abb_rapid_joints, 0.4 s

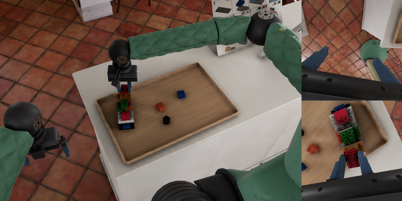R joints 86 3 -97 88 86 -82 -81, 696 267 122, 0 1 -100, 24 97 0, 31. L joints -53 70 62 137 86 -103 30, 405 559 230, 0 0 -100, 0 -100 0, 110. Torso joints 811. Base. Camera -48 360 1033, 58 -16 -80, -26 -97 1
T_ROB_R: MoveAbsJ [86.0,2.7,-96.7,87.5,86.2,-82.4,-80.7], vmax, fine, tool0;
T_ROB_R: g_MoveTo 30.7;
T_ROB_L: MoveAbsJ [-53.4,69.8,61.5,137.3,86.1,-103.0,29.7], vmax, fine, tool0;
T_ROB_L: g_MoveTo 110.0;
Set_torso [811.5];
Set_base [0.0,0.0,0.0];

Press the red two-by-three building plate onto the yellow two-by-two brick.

T_ROB_R: MoveAbsJ [86.1,2.2,-96.8,86.5,86.1,-82.2,-87.8], vmax, fine, tool0;
T_ROB_R: g_MoveTo 20.4;
T_ROB_L: MoveAbsJ [-53.3,69.9,61.6,137.3,86.3,-103.1,29.8], vmax, fine, tool0;
Set_torso [810.4];
